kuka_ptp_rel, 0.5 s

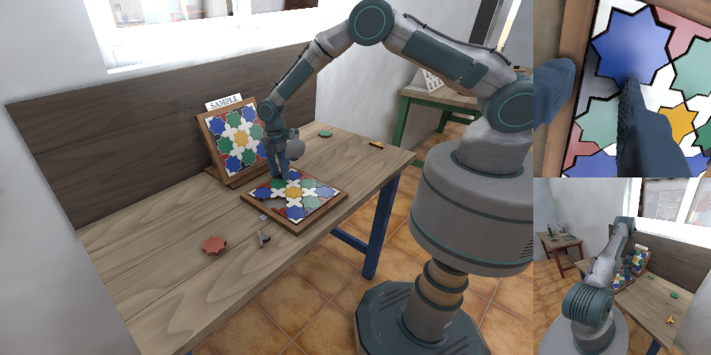R joints -46 57 81 8 55 -68, 416 445 41, -23 -9 -97, -91 -33 25, 42. Torso joints 245. Base. Camera -362 837 611, 77 -32 -55, -40 -91 -4

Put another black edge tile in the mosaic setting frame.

PTP_REL {A1 0.61, A2 -2.26, A3 1.35, A4 -0.39, A5 1.03, A6 -0.76}
GRIP(39.1)
